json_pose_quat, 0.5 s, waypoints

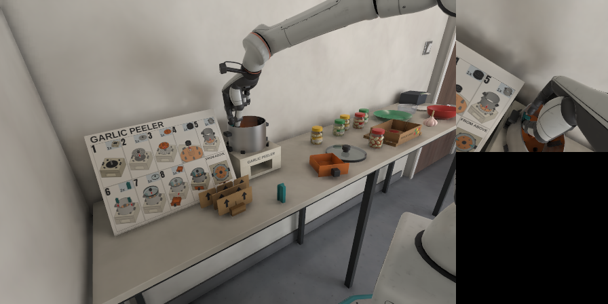R 727 -9 211, 5 2 -100, 93 -36 3, 6, tips 21 46 177, 23 84 178, 9 63 90, -14 60 80, -31 59 73. Base. Camera 172 574 463, 65 -63 -42, -72 -69 -8
{"arm": {"position": [0.727, -0.009, 0.211], "rotation": [0.003, 0.823, 0.567, 0.026], "gripper": 0.006, "thumb": [0.021, 0.046, 0.177], "index": [0.023, 0.084, 0.178], "middle": [0.009, 0.063, 0.090], "ring": [-0.014, 0.060, 0.080], "little": [-0.031, 0.059, 0.073]}, "base": [0.000, 0.000, 0.000]}

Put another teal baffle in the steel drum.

{"arm": {"position": [0.713, 0.005, 0.251], "rotation": [0.001, 0.783, 0.622, 0.021], "gripper": 0.026, "thumb": [0.021, 0.033, 0.177], "index": [0.022, 0.099, 0.178], "middle": [0.009, 0.062, 0.102], "ring": [-0.014, 0.058, 0.090], "little": [-0.030, 0.057, 0.082]}}
